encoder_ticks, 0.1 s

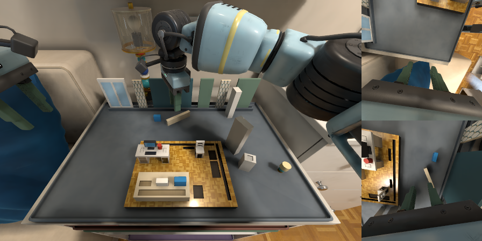R joints 136 3 -91 64 -78 95 -51, 573 19 118, -1 0 -100, 92 38 -1, 30. L joints -28 116 88 113 -68 106 -41, 434 320 196, 1 -1 -100, -100 5 -1, 45. Torso joints 318. Base. Head 0 45. Camera 223 1 391, 71 0 -71, 0 -100 0
3590,2077,1010,2776,1161,3130,1473,30,1731,3373,3046,3334,1274,3249,1586,45,318,0,0,2048,2048,2561

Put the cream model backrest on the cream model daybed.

3552,2024,996,2710,1129,3101,1347,30,1737,3377,3040,3331,1272,3252,1584,45,318,0,0,2048,2048,2561
